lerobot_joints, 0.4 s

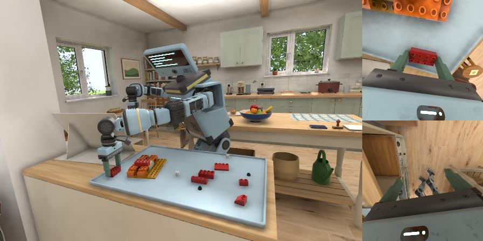R joints 136 69 -100 124 -81 92 -91, 408 -321 144, -1 0 -100, -57 -82 1, 110. L joints 111 33 -87 47 -94 85 -29, 663 369 26, 0 0 -100, 67 74 0, 67. Torso joints 395. Base. Camera 712 1222 407, -42 -89 -21, -90 44 -5
{"right_j1.pos": 135.6, "right_j2.pos": 69.0, "right_j3.pos": -100.1, "right_j4.pos": 123.8, "right_j5.pos": -80.7, "right_j6.pos": 92.5, "right_j7.pos": -90.6, "right_grip.pos": 100, "left_j1.pos": 110.7, "left_j2.pos": 33.3, "left_j3.pos": -87.1, "left_j4.pos": 46.5, "left_j5.pos": -93.6, "left_j6.pos": 85.4, "left_j7.pos": -28.7, "left_grip.pos": 61, "t1.pos": 395.2, "forward.pos": 0.0, "left.pos": 0.0, "turn_left.pos": 0.0}

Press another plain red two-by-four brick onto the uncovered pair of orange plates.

{"right_j1.pos": 135.6, "right_j2.pos": 69.0, "right_j3.pos": -100.1, "right_j4.pos": 123.8, "right_j5.pos": -80.6, "right_j6.pos": 92.5, "right_j7.pos": -90.5, "right_grip.pos": 100, "left_j1.pos": 110.5, "left_j2.pos": 33.4, "left_j3.pos": -87.1, "left_j4.pos": 46.6, "left_j5.pos": -93.6, "left_j6.pos": 85.2, "left_j7.pos": -28.7, "left_grip.pos": 48, "t1.pos": 395.2, "forward.pos": -0.1, "left.pos": 0.0, "turn_left.pos": 0.0}
